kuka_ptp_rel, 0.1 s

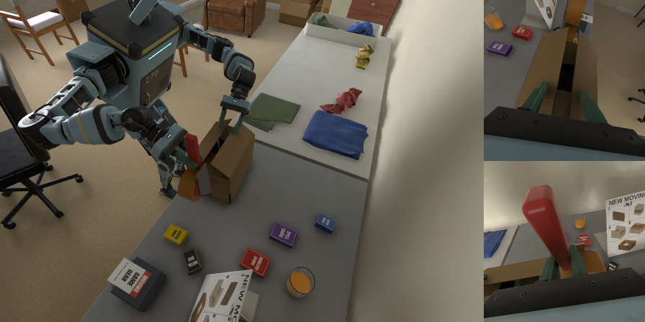R joints 111 80 -77 108 59 -49 36, 599 -463 336, 87 -1 -49, 1 -100 4, 22. L joints 107 -9 -73 46 102 -63 -42, 584 -201 247, 0 -72 -69, -100 -1 0, 62. Torso joints 442. Base. Camera 892 -832 905, -23 59 -78, 92 39 3

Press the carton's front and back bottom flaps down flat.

R: PTP_REL {A1 -0.14, A2 0.02, A3 -0.03, A4 0.34, A5 -0.37, A6 -0.04, A7 0.46}
R: GRIP(0.0)
L: PTP_REL {A1 -1.07, A2 0.00, A3 -0.13, A4 0.04, A5 -0.54, A6 0.62, A7 -0.44}
L: GRIP(51.9)
